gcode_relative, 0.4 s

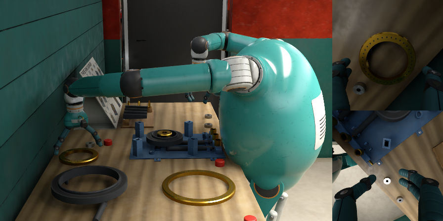R 308 -104 153, 1 0 -100, 100 -7 1, 49, tips 0 -34 145, 12 32 146, -12 33 146. L 582 376 40, -1 -1 -100, 51 86 -1, 126, tips 0 84 140, 12 -85 140, -12 -85 140. Base. Camera -436 1548 628, 46 -84 -28, -88 -48 0

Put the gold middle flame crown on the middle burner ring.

T1 G91 G1 X0.0 Y0.0 Z0.0 A0.0 B0.0 C0.0 S50.1
T2 G91 G1 X-0.8 Y-0.7 Z-21.8 A-0.5 B0.5 C0.0 S126.1
T2 M100 (thumb) 0.0 -6.7 2.8
T2 M100 (index) 0.0 5.7 2.3
T2 M100 (middle) 0.0 5.7 2.3
